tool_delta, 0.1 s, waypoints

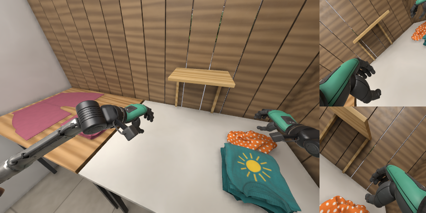R 469 357 381, 7 79 61, 12 -61 78, 34, tips 15 22 125, 21 71 126, 4 71 125, -13 71 121, -28 73 109. L -63 309 324, 18 94 28, -52 33 -78, 44, tips 15 -17 124, 21 -76 126, 4 -76 125, -13 -77 122, -28 -79 109. Base. Camera 1312, -1 56 83, 100 2 0

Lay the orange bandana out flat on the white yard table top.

R485494525514493512501t500500500i500500500m500500500r500499500l500500501 L500499500500500500499t500500500i500501500m500500500r500500500l500500500 B500500500
